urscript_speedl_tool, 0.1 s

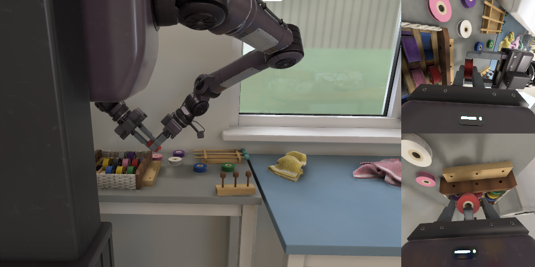R -158 305 945, -71 71 1, -1 -1 -100, 63. L -173 297 946, 71 71 -1, 71 -71 0, 18. Camera 411, 0 27 96, 100 -1 0

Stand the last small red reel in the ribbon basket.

speedl(in_tool([0.000, 0.000, 0.000, 0.00, 0.00, 0.00]), a=5) # right
rq_move(96) # right
speedl(in_tool([0.000, 0.000, 0.000, 0.00, 0.00, 0.00]), a=5) # left
rq_move(254) # left
